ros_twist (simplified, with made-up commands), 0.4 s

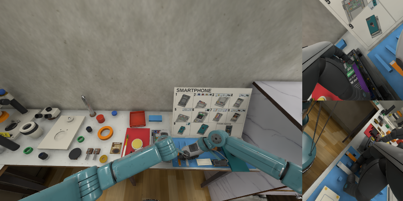R 355 -176 -3, 0 0 -100, -7 100 0, 0, tips 17 35 105, 18 57 107, 7 43 71. L 414 -61 43, 1 0 -100, -100 0 -1, 52, tips 15 -1 125, 15 -93 126, 6 -43 74. Base. Camera 131 2 645, 72 2 -70, 3 -100 0

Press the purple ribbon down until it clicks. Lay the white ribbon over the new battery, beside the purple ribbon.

right_twist: {linear: {x: 0.000, y: 0.000, z: 0.000}, angular: {x: 0.00, y: 0.00, z: 0.00}}
right_gripper: {position: 0.000}
right_thumb: {thumb_x: 0.000, thumb_y: 0.000, thumb_z: 0.000}
right_index: {index_x: 0.000, index_y: 0.000, index_z: 0.000}
right_middle: {middle_x: 0.000, middle_y: 0.000, middle_z: -0.010}
left_twist: {linear: {x: -0.001, y: 0.000, z: 0.018}, angular: {x: 0.00, y: 0.00, z: 0.00}}
left_gripper: {position: 0.052}
left_thumb: {thumb_x: -0.001, thumb_y: 0.001, thumb_z: 0.001}
left_index: {index_x: 0.000, index_y: 0.000, index_z: 0.000}
left_middle: {middle_x: 0.000, middle_y: 0.000, middle_z: 0.000}
cmd_vel: {linear: {x: 0.000, y: 0.000}, angular: {z: 0.000}}
